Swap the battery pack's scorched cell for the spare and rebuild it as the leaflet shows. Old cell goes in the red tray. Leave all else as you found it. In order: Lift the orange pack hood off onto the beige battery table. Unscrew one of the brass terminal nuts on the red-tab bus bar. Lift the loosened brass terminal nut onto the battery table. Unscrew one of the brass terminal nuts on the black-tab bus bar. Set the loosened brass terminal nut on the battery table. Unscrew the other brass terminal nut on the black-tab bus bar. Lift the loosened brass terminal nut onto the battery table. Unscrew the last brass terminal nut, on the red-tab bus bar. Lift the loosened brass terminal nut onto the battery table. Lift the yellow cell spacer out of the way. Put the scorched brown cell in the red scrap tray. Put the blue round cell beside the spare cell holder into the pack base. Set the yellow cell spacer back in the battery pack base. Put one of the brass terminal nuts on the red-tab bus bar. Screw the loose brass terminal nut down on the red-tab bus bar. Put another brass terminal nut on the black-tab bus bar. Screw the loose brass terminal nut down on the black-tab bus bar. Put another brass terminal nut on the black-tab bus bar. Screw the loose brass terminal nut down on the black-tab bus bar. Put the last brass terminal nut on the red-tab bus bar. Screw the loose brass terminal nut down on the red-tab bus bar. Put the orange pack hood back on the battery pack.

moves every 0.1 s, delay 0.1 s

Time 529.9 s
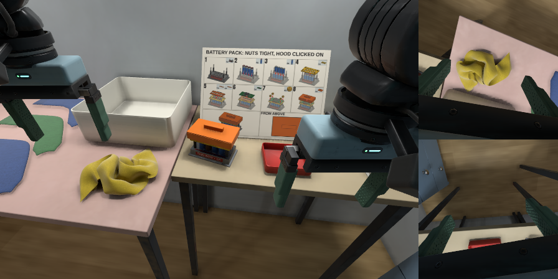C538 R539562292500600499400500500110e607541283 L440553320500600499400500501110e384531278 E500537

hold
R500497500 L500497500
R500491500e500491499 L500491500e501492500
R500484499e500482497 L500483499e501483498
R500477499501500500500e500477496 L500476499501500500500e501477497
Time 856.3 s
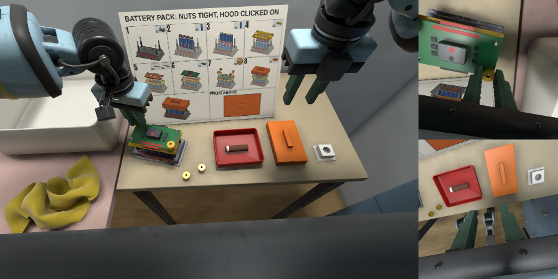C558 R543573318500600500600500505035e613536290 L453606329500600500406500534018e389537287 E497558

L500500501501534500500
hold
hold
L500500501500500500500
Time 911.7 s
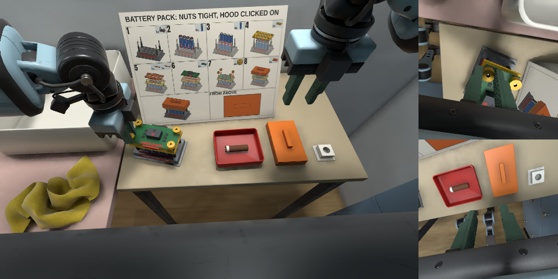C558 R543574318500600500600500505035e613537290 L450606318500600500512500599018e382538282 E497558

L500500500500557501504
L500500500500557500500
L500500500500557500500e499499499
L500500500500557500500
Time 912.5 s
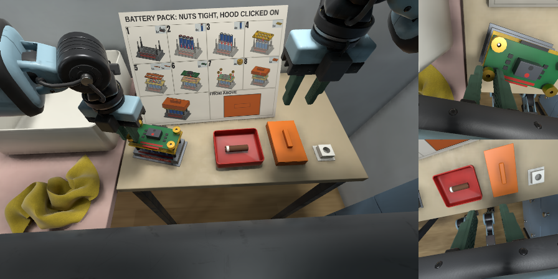C558 R543574318500600500600500505035e613537290 L450606318500600500597500475018e382537282 E497558

L500500500500557501500e500498500
L500500500500557501500
L500500500500558500500
L500500500500557500500e500499500
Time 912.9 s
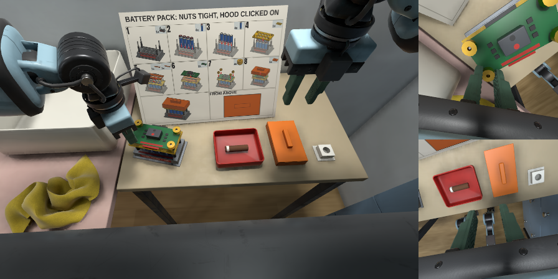C558 R543574318500600500600500505035e613537290 L450606318500600500544500410018e383537282 E497558

L500500500500557500500
L500500500500557500500
L500500500500557501500e501498501
L500500500500557501500
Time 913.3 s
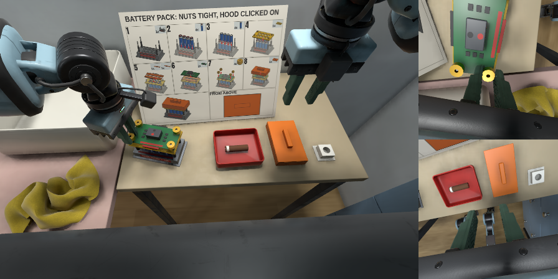C558 R543574318500600500600500505035e613537290 L450606318500600500460500408018e382537282 E497558

L500500500500557500500
L500500500500557500500
L500499500500557500500e502497501
L500499500500557501500
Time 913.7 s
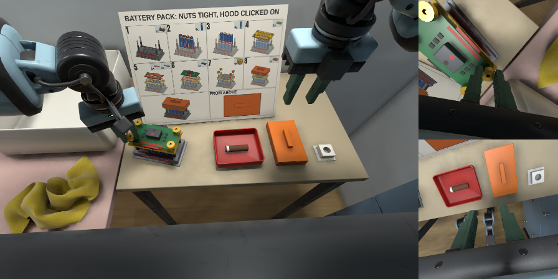C558 R543573318500600500600500505035e613536290 L450605318500600500404500470018e382537282 E497558

L500499500500557501500
L500499500500557500500
L500499500500553500500e500498500
L500499500500534500500
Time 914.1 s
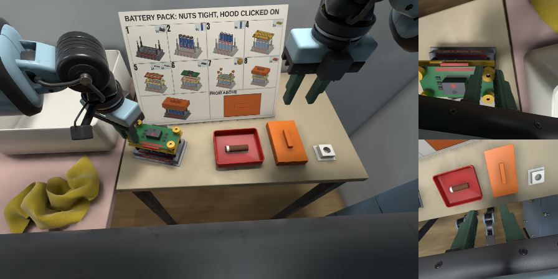C558 R543573318500600500600500505035e613536290 L450606318500600500415500553018e382537282 E497558

hold
hold
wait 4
L500498500
hold
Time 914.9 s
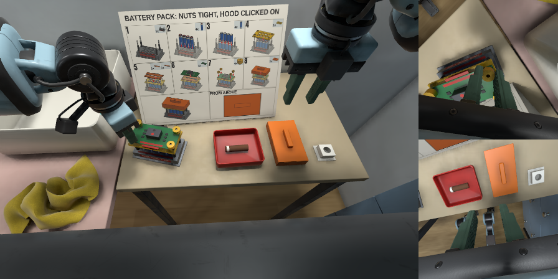C558 R543573318500600500600500505035e613536290 L450605318500600500434501575018e382536282 E497558

hold
L500498500500476500515
L500498500500452500511
L500499500500444500500e502498501
L500501500500443500500
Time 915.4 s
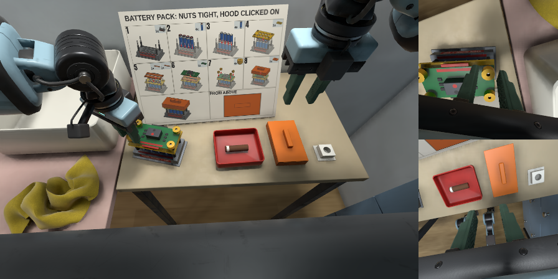C558 R543573318500600500600500505035e613536290 L450605318500600500408500539029e382537282 E497558

L500500500500443500500
L500501499500443499500e500500500
L500500500500442499500
L500500500500442500500
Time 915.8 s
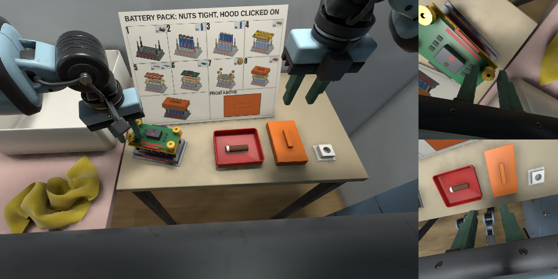C558 R543573318500600500600500505035e613536290 L450605318500600500411500455029e383536282 E497558

L500500500500443500500
L500500500500443499500e499499499
L500500500500443499500
L500500500500443500500
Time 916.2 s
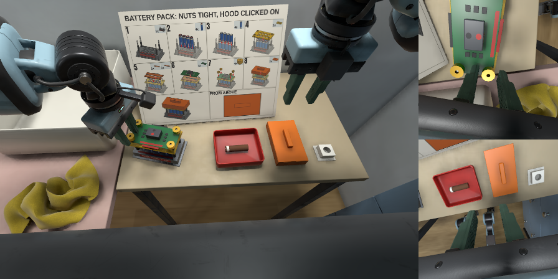C558 R543573318500600500600500505035e613537290 L450605318500600500476500403029e382537282 E497558

L500501500500443500500e500500500
L500500500500442500500
L500500500500443500500
L500501500500443500500e501499501
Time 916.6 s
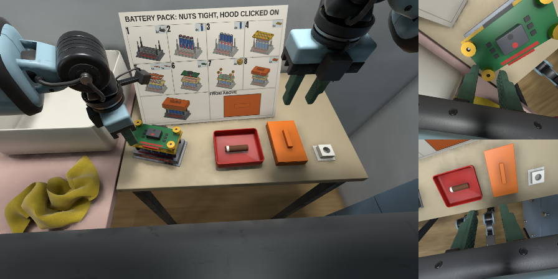C558 R543574318500600500600500505035e613537290 L450605318500600500559500419029e382537282 E497558

L500500500501442500500
L500499500501443499500
L500499500500443499500
L500500500500443499500e502499501
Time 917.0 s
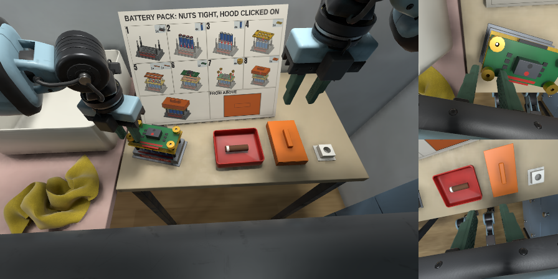C558 R543573318500600500600500505035e613536290 L450605318500600500600500492029e382537282 E497558

L500501500500443500500
L500500500500443500500
L500500500500442499500e500500500
L500500500500442499500
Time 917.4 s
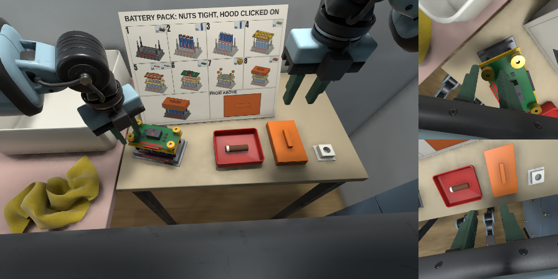C558 R543573318500600500600500505035e613536290 L450605318500600500571500570029e382537282 E497558

L500500499500443500500
L500500500500447500484e500499500
L500500500500468500500
L500500500500494500500
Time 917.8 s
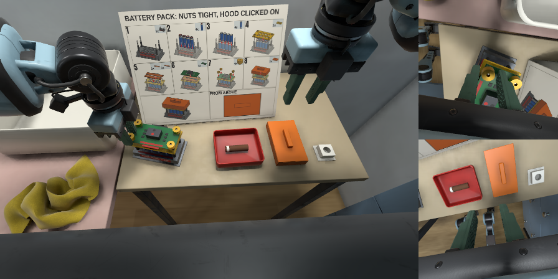C558 R543573318500600500600500505035e613537290 L450605318500600500499500600019e382537282 E497558

L500500500499524500500
L500500500499546500500
L500500500500556500493e500498500
L500500500500557500504
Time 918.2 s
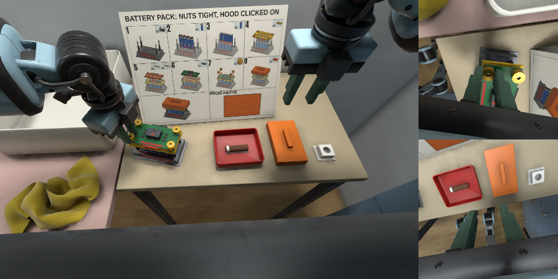C558 R543573318500600500600500505035e613537290 L450605318500600500542500591018e382538282 E497558

L500500500500557500500
L500500500500557500500e499499499
L500500500500557501500
L500500500500557501500
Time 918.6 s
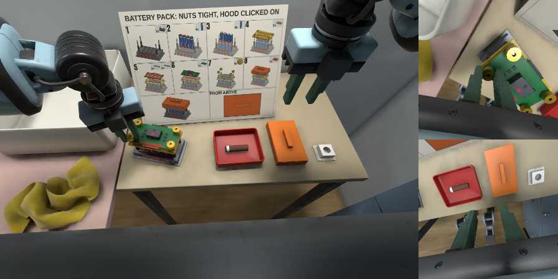C558 R543573318500600500600500505035e613537290 L450605318500600500596500528018e382537282 E497558

L500500500500557500500e500499500
L500500500500558500500
L500500500500557500500
L500500500500557500500e500499500
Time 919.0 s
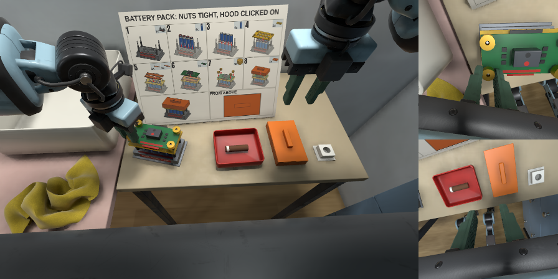C558 R543573318500600500600500505035e613537290 L450605318500600500583500445018e382537282 E497558

L500500500500557500500
L500500500500557500500
L500500500500557501500e500499500
L501500500501557501500
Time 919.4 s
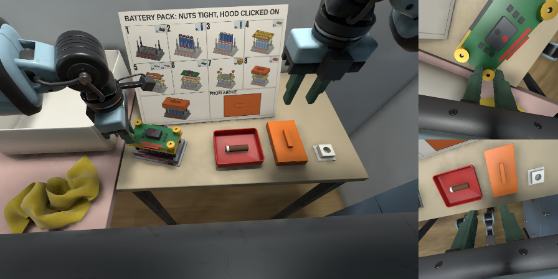C558 R543573318500600500600500505035e613537290 L450605318500600500513500401018e382537282 E497558

L501500500500557500500
L500500500500557500500e500499500
L500500500500557500500
L500500500500557501500
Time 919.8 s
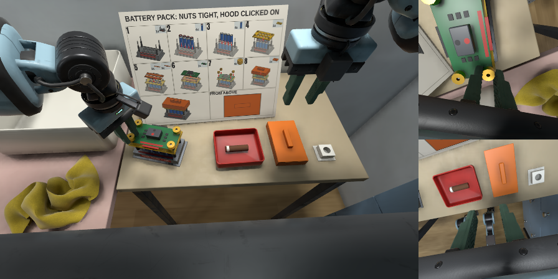C558 R543573318500600500600500505035e613536290 L450605318500600500433500425018e382537282 E497558

L500500500500558501500e500498500
L500500500500557501500
L500500500500557501500
L500500500500557501500
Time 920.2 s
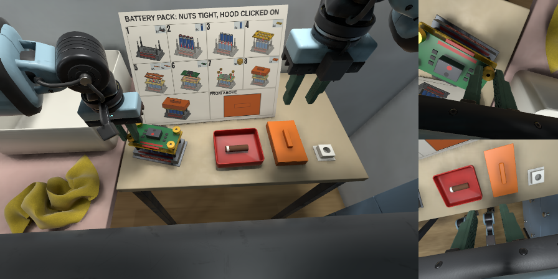C558 R543573318500600500600500505035e613537290 L450605318500600500400500502018e382537282 E497558

L500500500500557501500e500498500
L500500500500553501500
L500500500500533501500
L500500500500512500500
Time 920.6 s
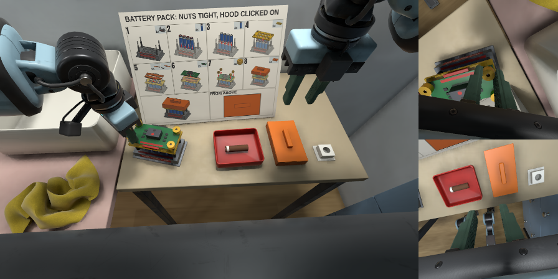C558 R543574318500600500600500505035e613537290 L450606318500600500431500572018e382537282 E497558

hold
hold
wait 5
L500501500500476500514
L500501500500452500511e501498501
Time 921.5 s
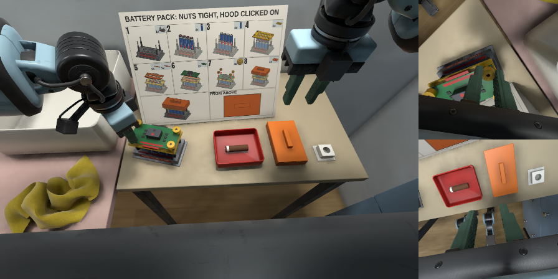C558 R543574318500600500600500505035e613537290 L450606318500600500431500572018e382537282 E497558

L500500500500444500500
L500499500500443499500
L500500500500442499500
L500501500500443500500e500499500
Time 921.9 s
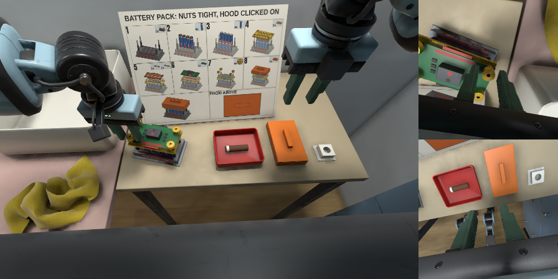C558 R543573318500600500600500505035e613536290 L450605318500600500400500496029e382537282 E497558

L500500500500443500500
L500500500500443499500
L500501500500442499500e500500500
L500500500500443500500
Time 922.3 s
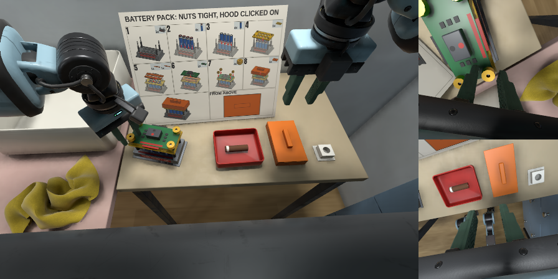C558 R543574318500600500600500505035e613537290 L450606318500600500438500422029e382537282 E497558

L500499500500443500500
L500500500500443499500e500500500
L500500500500443499500
L500500500500442500500
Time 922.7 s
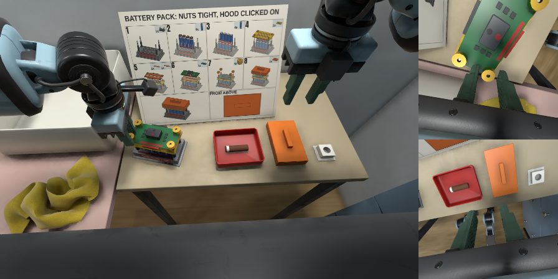C558 R543573318500600500600500505035e613536290 L450605318500600500519500402029e382537282 E497558

L500500500500442500500e500499500
L500500500500443500500
L500500500500443500500
L500500500500443500500e500500500
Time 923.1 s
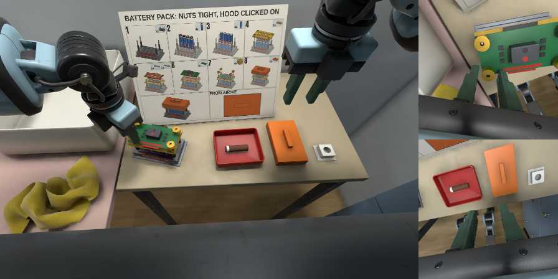C558 R543573318500600500600500505035e613536290 L450605318500600500587500451029e382537282 E497558

L500500500501443500500
L500500500501443500500
L500501500500443499500e500500500
L500500500500442499500
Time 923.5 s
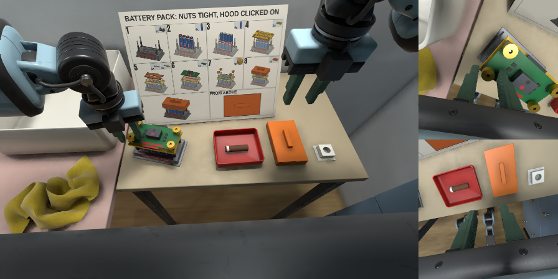C558 R543573318500600500600500505035e613536290 L450606318500600500594500534029e382538282 E497558

L500499500500442499500
L500500500500443500500e500500500
L500501500500443500500
L500500500500447500484
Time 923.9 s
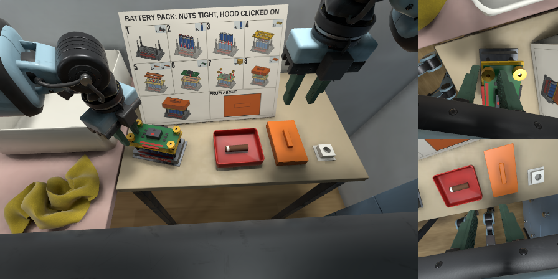C558 R543573318500600500600500505035e613537290 L450606318500600500535500594029e382538282 E497558

L500500500500468499500
L500500500500494500500
L500500500500524500500e500496500
L500500500500547500500
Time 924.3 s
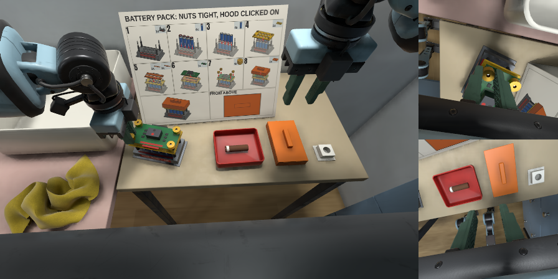C558 R543573318500600500600500505035e613537290 L450606318500600500504500600018e382538282 E497558

L500500500500556500493
L500500500500557501504
L500500500500557501500e500497500
L500500500500557501500
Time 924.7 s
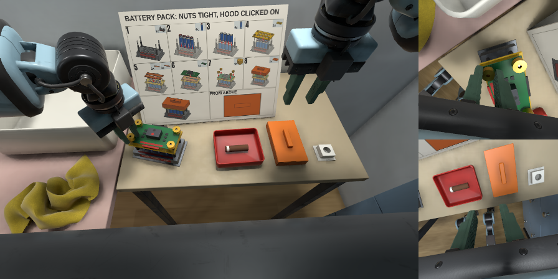C558 R543573318500600500600500505035e613537290 L450606318500600500576500565018e382538282 E497558

L500500500500557501500
L500500500500557501500e501499501
L500500500500557500500
L500500500500557500500
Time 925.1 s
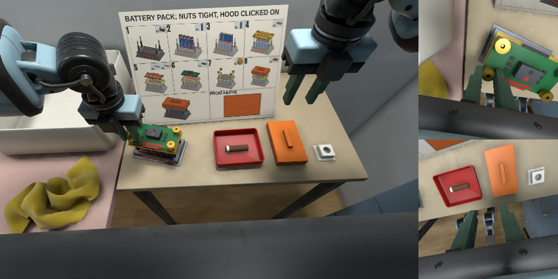C558 R543573318500600500600500505035e613536290 L450606318500600500599500485018e382537282 E497558

L500500500500557501500e500498500
L500500500500557501500
L500500500500557501500
L500500500500557500500e500499500
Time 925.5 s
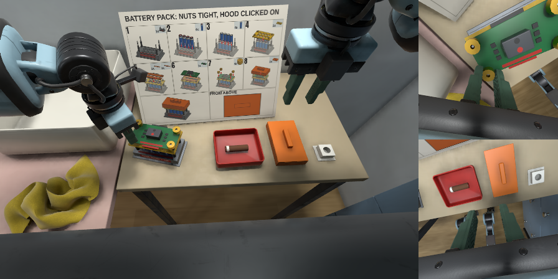C558 R543573318500600500600500505035e613536290 L450606318500600500553500415018e382537282 E497558

L500499500500557500500
L500499500500557500500
L500499500500557501500e500498500
L500499500500557501500
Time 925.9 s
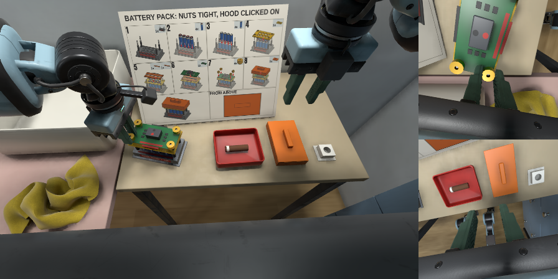C558 R543573318500600500600500505035e613536290 L450606318500600500471500404018e382537282 E497558

L500499500500557501500
L500499500500557500500e499498499
L500499500500558500500
L500499500500557501500
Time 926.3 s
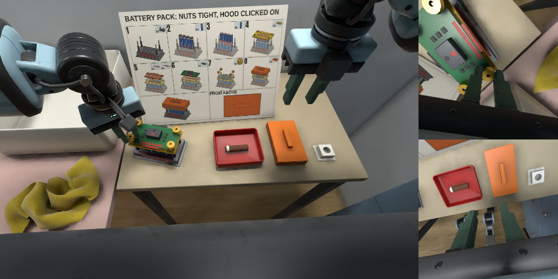C558 R543574318500600500600500505035e613537290 L450606318500600500408500460018e382537282 E497558

L500499500500557501500
L500499500500557501500e501497501
L500499500500557501500
L500499500500553501500
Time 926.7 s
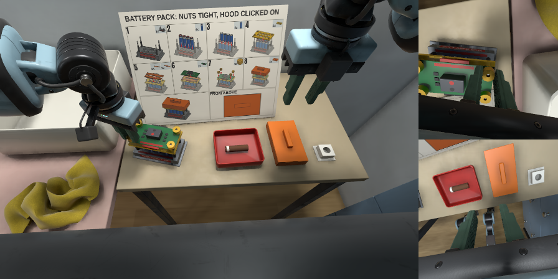C558 R543573318500600500600500505035e613536290 L450606318500600500410500543018e382537282 E497558

L500499500500533501500
L500499500500512500500
hold
hold
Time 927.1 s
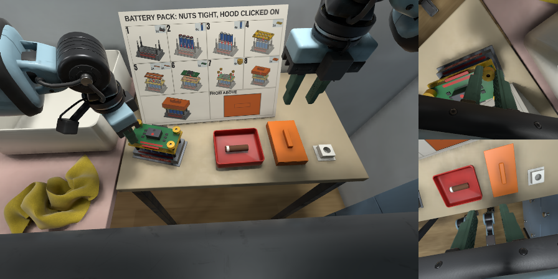C558 R543573318500600500600500505035e613536290 L450606318500600500435500576018e382537282 E497558

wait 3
L500498500
hold
hold
L500498500500476500514e500496500
L500498500500452500511
L500499499500444500500
L500501499500443500500
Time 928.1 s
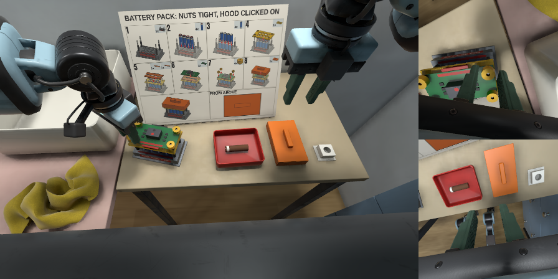C558 R543573318500600500600500505035e613536290 L450605318500600500413500548029e383536282 E497558

L500501500500442499500e499499499
L500500500500442499500
L500500500500443500500
L500501500500443500500e500500500
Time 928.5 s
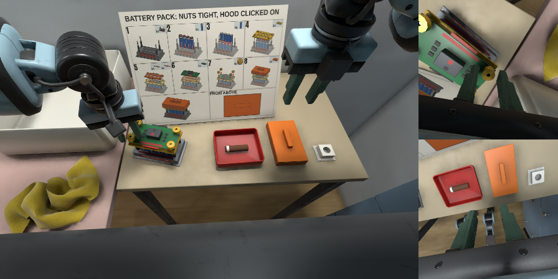C558 R543573318500600500600500505035e613537290 L450605318500600500406500465029e382537282 E497558

L500500500500443499500
L500500500500443499500
L500501500500442500500e501499501
L500500500500442500500
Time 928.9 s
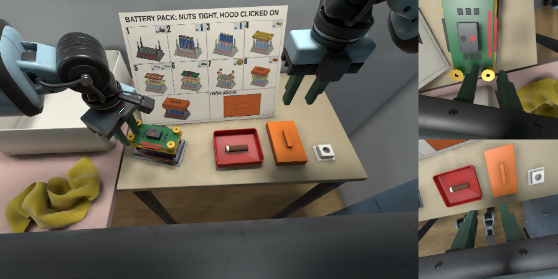C558 R543574318500600500600500505035e613537290 L450606318500600500466500406029e382538282 E497558

L500499500500443500500
L500500500500443499500
L500500500500443499500e500499500
L500500500500443500500
